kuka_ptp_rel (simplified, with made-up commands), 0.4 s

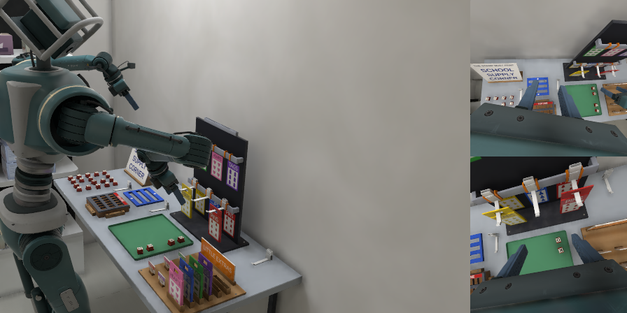R joints 75 23 -109 112 36 -78 103, 432 -49 175, 50 0 -86, 0 -100 0, 88. L joints 110 86 -99 127 -98 67 -152, 441 326 417, 55 -15 -82, -26 -97 0, 40. Torso joints 485. Base. Camera -289 -1354 866, 56 76 -34, 82 -57 7

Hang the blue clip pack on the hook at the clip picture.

R: PTP_REL {A1 2.28, A2 18.99, A3 -4.43, A4 12.56, A5 -5.21, A6 4.93, A7 -3.17}
L: PTP_REL {A1 0.03, A2 -0.01, A3 0.03, A4 0.00, A5 0.03, A6 0.05, A7 0.01}
